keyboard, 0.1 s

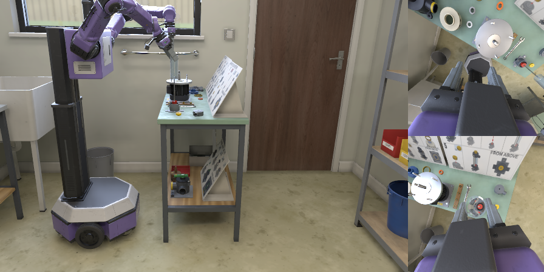R -164 166 1857, 51 82 26, 45 0 -89, 44. L -219 131 2201, 0 100 0, 39 0 -92, 60. Base. Camera 1248, 1 32 95, 100 -2 0

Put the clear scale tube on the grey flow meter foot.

R> f24 x10
